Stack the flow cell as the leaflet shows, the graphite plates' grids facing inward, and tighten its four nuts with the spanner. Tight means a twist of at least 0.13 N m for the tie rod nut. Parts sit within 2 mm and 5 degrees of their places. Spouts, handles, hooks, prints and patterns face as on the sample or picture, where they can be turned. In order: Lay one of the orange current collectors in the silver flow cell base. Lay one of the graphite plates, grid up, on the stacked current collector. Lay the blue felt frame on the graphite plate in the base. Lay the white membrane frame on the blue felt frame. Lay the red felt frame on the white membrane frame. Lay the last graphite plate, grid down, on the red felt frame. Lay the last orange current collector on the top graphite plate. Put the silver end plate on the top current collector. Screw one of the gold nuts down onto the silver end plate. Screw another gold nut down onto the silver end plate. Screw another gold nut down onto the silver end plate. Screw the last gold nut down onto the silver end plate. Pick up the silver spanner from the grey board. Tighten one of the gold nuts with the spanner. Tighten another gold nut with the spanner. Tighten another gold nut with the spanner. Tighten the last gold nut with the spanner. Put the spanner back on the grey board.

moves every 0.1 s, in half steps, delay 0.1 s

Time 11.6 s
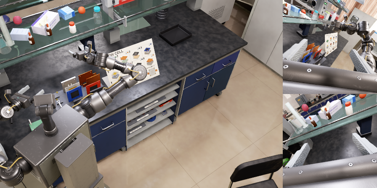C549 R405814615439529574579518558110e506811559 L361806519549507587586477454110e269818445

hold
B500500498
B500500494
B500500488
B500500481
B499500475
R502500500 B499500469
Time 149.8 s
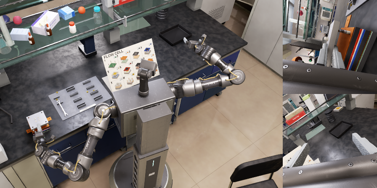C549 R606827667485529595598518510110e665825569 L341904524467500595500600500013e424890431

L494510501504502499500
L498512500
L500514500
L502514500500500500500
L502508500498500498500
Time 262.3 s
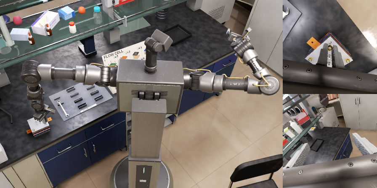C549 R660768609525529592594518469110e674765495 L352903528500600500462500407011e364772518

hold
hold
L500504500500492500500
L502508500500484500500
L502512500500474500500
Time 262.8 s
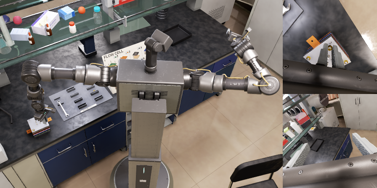C549 R660768609525529592594518469110e674765495 L352904529500600500468500405011e364773518

L502514500500472500500
L500512500500474500500
L500510500500482500500
L500508500500490500500
L500510500
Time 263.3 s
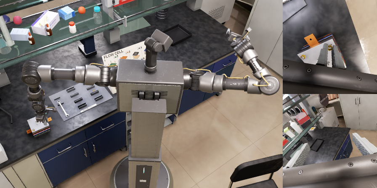C549 R660768609525529592594518469110e674765495 L352906528500600500487500401011e364775519

L500510500
L500510500500508500500
L500506500500546500500
L500504500500590500500e499506504
L500504500500618500500
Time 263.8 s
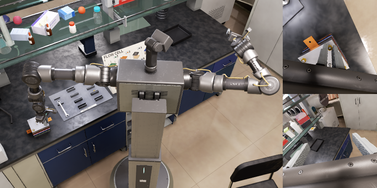C549 R661768609525529592594518469110e674765495 L352908528500600500470500405011e363777520

L500504500500626500500
L500504500500626500500
L500504500500628500500
L500504500500626500500
L500504502500628500500
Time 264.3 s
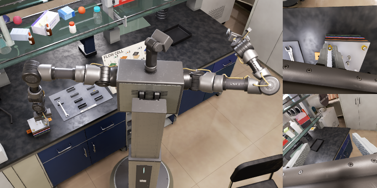C549 R661768609525529592594518469110e674765495 L352908528500600500403500476011e363777522

L500504502500626500500
L500504502500628500500
L500504502500626500500
L500504502500628500500
L500504502500626500500
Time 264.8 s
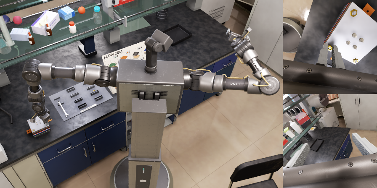C549 R661768609525529592594518469110e674765495 L352908528500600500431500572011e363777525

L502504502500626500500e500502500
L502504502500626500500
L502504502500628500500
L502504502500628500500
L502504502500626500500
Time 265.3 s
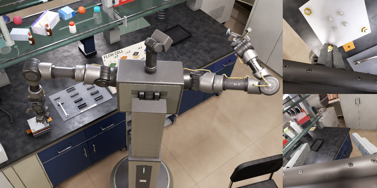C549 R661768609525529592594518469110e674765495 L352908528500600500528500596011e363776526

L502504500500628500500
L502504500500626500500
L502504500500626498500
L502504500500626498500
L502504500500628500500
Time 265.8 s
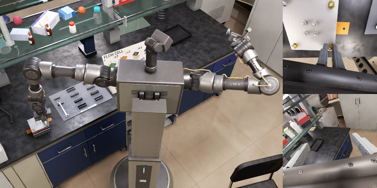C549 R661768609525529592594518469110e674765495 L352908529500600500597500524011e363776528

L502504500500628500500
L502504500500626500500
L502504500500628498500
L502504500500628498500
L502504500500618498500
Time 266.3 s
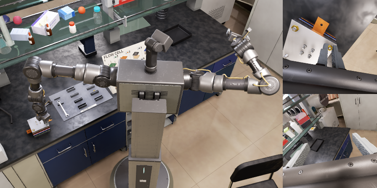C549 R661768609525529592594518469110e674765495 L352908529500600500569500428011e363777531

L502504500500580500500
L500504500500536500500
hold
hold
hold
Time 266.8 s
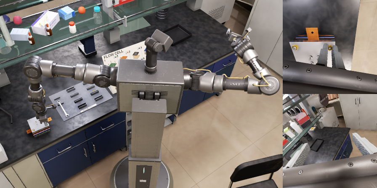C549 R661768609525529592594518469110e674765495 L352908528500600500530500404011e363777532

L500504500500500500509
L500504500500490500500
L500504500500452500500
L500502500500408498500e500500488
L500500500500382500500
L500498500500376500500
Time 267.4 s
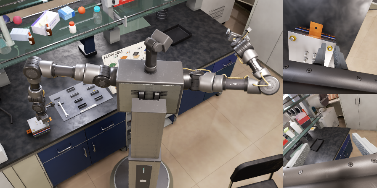C549 R660768609525529592594518469110e674765495 L352909528500600500564500423020e363777531

L502500500500376500500
L500498500500374500500
L500500500500374500500
L500500500500374500500
L500500498500374500500
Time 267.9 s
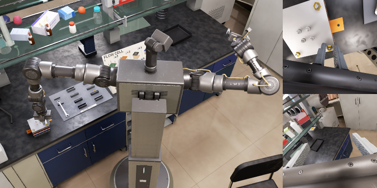C549 R660768609525529592594518469110e674765495 L352909528500600500599500516020e363777529

L500500500500374500500
L500498500500374500500
L500500500500374500500
L500500500500374500500e501498484
L500500500500374500500
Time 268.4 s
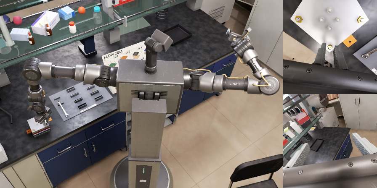C549 R660768609525529592594518469110e674765495 L352909528500600500535500594020e363777528

L500498500500376500500
L500498498500376498500
L500500500500376498500
L500500502500376500500
L500500502500376500500
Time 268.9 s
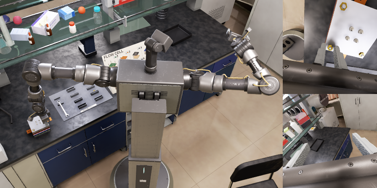C549 R660768609525529592594518469110e674765495 L352909528500600500436500577020e363777525

L500500500500374500500
L500500498500374500500
L500500500500376500500
L500500502500376498500
L502500502500378498497
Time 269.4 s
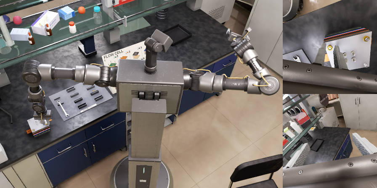C549 R660768609525529592594518469110e674765495 L352909528499600500401500484020e363777523

L500500498500398500500
L500500500500426500496
L500500500500458500497
L500500500500490500500e500500492
L500500500500542500497
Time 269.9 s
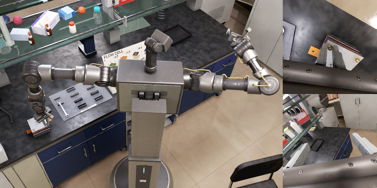C549 R660768609525529592594518469110e674765495 L352909528500600500432500427014e363777522

L500500500500588500500
L500500502500616500497
L500500502500622500500
L500500502500624500500
L502500502500624500500
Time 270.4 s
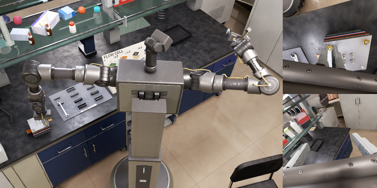C549 R660768609525529593594518469110e675765495 L352909528500600500400500496012e363777523

L502500502500624500500
L502500502500624500500
L502500502500624500500
L502500502500624500500
L502500502500624500500
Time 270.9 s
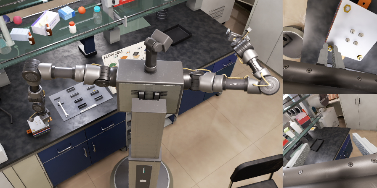C549 R660768609525529592594518469110e674765495 L352909528500600500445500584011e363777525

L502500502500622500500
L502500502500622498500e500500500
L502500500500624498500
L504500499500624498500
L504500499502624500500
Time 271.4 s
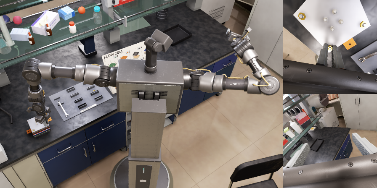C549 R660768609525529592594518469110e674765495 L352909528500600500544500590011e363777527

L502500500500622500500
L502500500500622500500
L502500500500624500500
L502500500500624498500
L502500500500622498500
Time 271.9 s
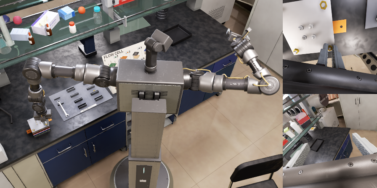C549 R660768609525529592594518469110e674765495 L352909529499600500600501509011e363777529

L502500500500622500500
L502500500500622500500
L502500500500622500500
L502500500500624498500
L502500500500616500500
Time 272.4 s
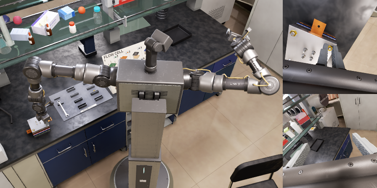C549 R660768609525529592594518469110e674765495 L352909529500600500559500420011e363777531

L500500500500578500500
L500500500500536500500
hold
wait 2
L500500500500498500509
L500500500500490500500
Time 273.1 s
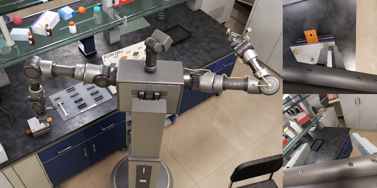C549 R660768609525529592594518469110e674765495 L352909528500600500518500402011e363777532

L500500500500452500500
L500500500500410500500e500500488
L500500500500382500500
L500500500500376500500
L500500498500374500500
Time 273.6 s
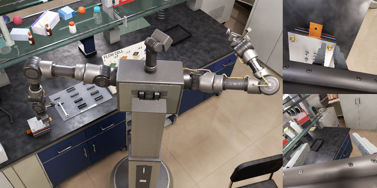C549 R660768609525529592594518469110e674765495 L352909529500600500562500422020e363777530

L500498500500374500500
L500498500500376500500
L500498500500374500500
L500500498500374500500
L500500500500374500500
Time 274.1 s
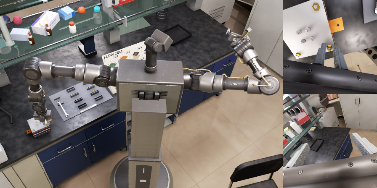C549 R660768609525529592594518469110e674765495 L352909528500600500599500515020e363777529

L500500500500374500500
L500500500500374500500
L500500500500374500500e501498484
L500500502500374500500
L500498500500374500500
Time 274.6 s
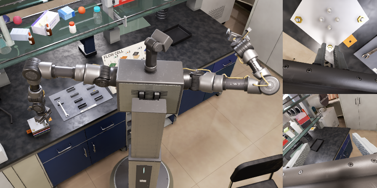C549 R660768609525529592594518469110e675765495 L352909528500600500536500593020e363777527

L500498498500374500500
L500500500500374500500
L500500502500376500500
L500500500500376498500
L500500500500376498500
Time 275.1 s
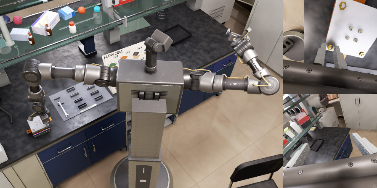C549 R660768609525529592594518469110e674765495 L352909529500600500437500578020e363777525

L500500500500374500500
L500500500498374500500
L500498500500374500500
L500500500500378500497
L500500498500398500496
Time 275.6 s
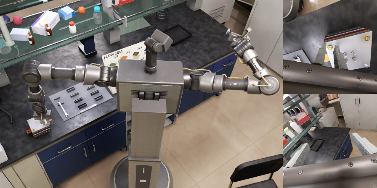C549 R660768609525529592594518469110e674765495 L352909529500600500401500485020e363777523

L502500500500424500500
L500500500500458500500e500500492
L500500500500488500500
L500500500500540500497
L502500500500586500500
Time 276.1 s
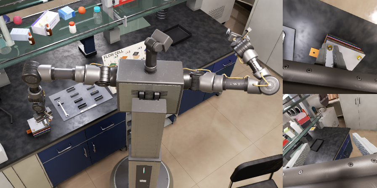C549 R660768609525529592594518469110e675765495 L352909528500600500424500435016e363777522

L500500502500614500497
L500500502500620500500
L500500502500620500500
L502500502500622500500
L502500502500622500500
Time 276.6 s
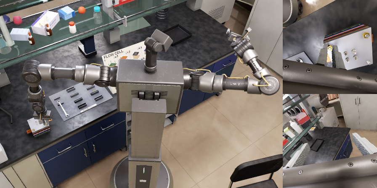C549 R660768609525529593594518469110e675765495 L352909528500600500401500514013e363777524

L502500500500620500500
L502500500500620500500
L500500500500620500500
L500500500500620500500e500498502
L500500500500620500500
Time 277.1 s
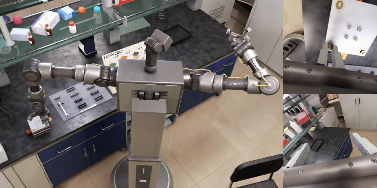C549 R660768609525529592594518469110e675765495 L352909528500600500460500592012e363777526

L500500500500622500500
L500500500500622500500
L500500500500620500500
L500500500500620500500
L500500500500620500500
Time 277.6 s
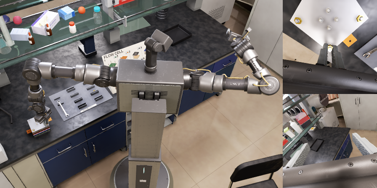C549 R660768609525529592594518469110e674765495 L352909528500600500557500582012e363777528

L500500500500620500500
L500500502500620500500
L502500502500622500500
L502500502502620500500
L502500502502620500500
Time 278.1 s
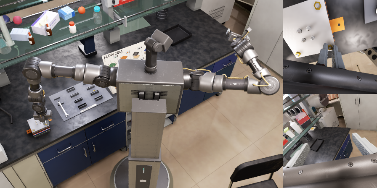C549 R660768609525529592594518469110e674765495 L352909528500600499600500496012e363777530

L502500502500620498500e500500500
L502500502500622500500
L502500502500620500500
L502500500500612500500
L502500500500576498500
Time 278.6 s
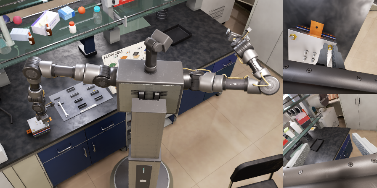C549 R660768609525529592594518469110e674765495 L352909528499600500550500413012e363777531

L502500500500534498500
hold
L502500500500500500500
hold
hold
L502500500500498500509
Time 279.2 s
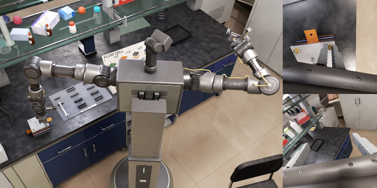C549 R660768609525529592594518469110e674765495 L352909528500600500518500402012e363777531

L502500500500490500500
L502500500500450500500
L500500500500408500500
L500500500500380500500
L500500500500374500500
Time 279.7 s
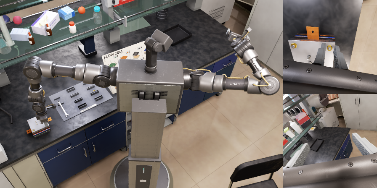C549 R660768609525529592594518469110e675765495 L352909528500600500545500411021e363777531

L500500498500376500500
L500500500500376500500
L500500500500376500500
L500500500500374500500
L500498500500374500500e500502488
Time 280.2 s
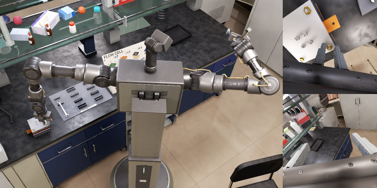C549 R660768609525529592594518469110e675765495 L352909528500600500600500494021e363777530

L500498502500374500500
L500500500500374500500
L500500498500374500500
L500500500500376500500
L500500500500376500500
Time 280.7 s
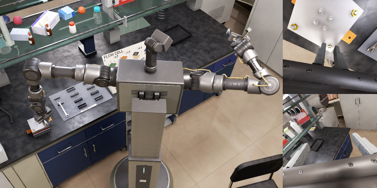C549 R660768609525529592594518469110e675765495 L352909528500600500554500584021e363777528

L500500500500376500500
L500500500500376500500
L500500500500374500500e501498484
L500500500500376498500
L500500500500374498500
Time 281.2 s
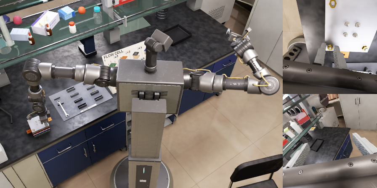C549 R660768609525529592594518469110e675765495 L352909528500600500455500589021e363777526

L500500500500376500500
L500500500498374500500
L500498500500376500500
L500498500500376500500
L500500500500380500497
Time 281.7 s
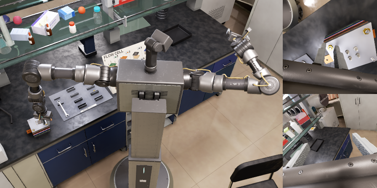C549 R660768609525529592594518469110e675765495 L352909528500600500400500505021e363777523

L500502500500398500500
L500500500500424500496
L500500500500458500497
L500500502500490500500
L500500500500540500497
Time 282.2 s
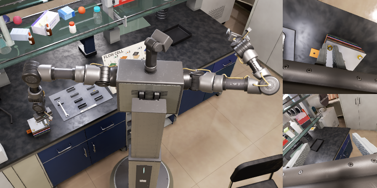C549 R660768609525529592594518469110e675765495 L352909528500600500424500436015e363777522

L500500500500586500500
L502500500500614500497
L502500500500620500500
L502500500500620500500
L502500500500620500500e500500500
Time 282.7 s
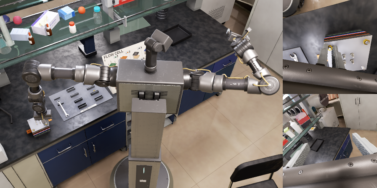C549 R660768609525529592594518469110e675765495 L352909528500600500400500495012e363777524

L502500500500622500500
L502500500500620500500
L502500500500622500500
L502500500500620500500
L502500500500622500500
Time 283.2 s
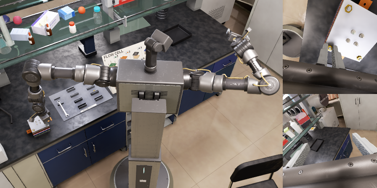C549 R660768609525529592594518469110e675765495 L352909528500600500442500582012e363777525

L502500500500620500500
L502500500500620500500
L502500500500620500500
L502500500500620500500
L502500500500620500500
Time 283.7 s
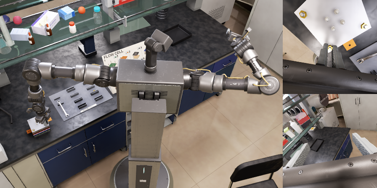C549 R660768609525529592594518469110e675765495 L352909528500600500539500592012e363777527

L502500500500622500500
L502500500500622500500
L502500500500622500500
L502500500500620500500
L502500500500620500500
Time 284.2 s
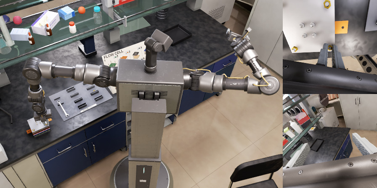C549 R660768609525529592594518469110e675765495 L352909528500600500599500516012e363777529

L502500500500620500500e500500500
L502500500500620500500
L502500500500620500500
L502500500500622500500
L502500500500614500500
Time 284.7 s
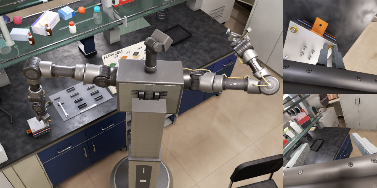C549 R660768609525529592594518469110e675765495 L352909528500600500567500426012e363777530

L502500500500576500500
hold
hold
hold
L502500500500498498509
